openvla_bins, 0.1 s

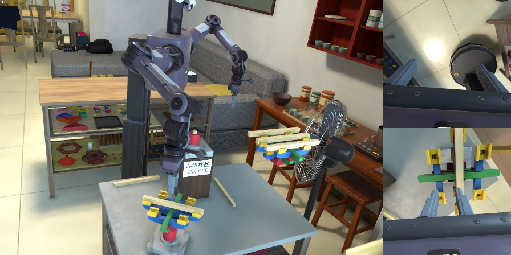R -63 195 1108, -8 91 40, -24 37 -90, 31. L 256 -157 2067, -10 91 41, -14 39 -91, 110. Base. Camera 854, 10 -91 -41

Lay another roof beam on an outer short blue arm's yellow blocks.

124 122 145 128 128 128 71 128 128 128 128 128 128 255 128 128 128
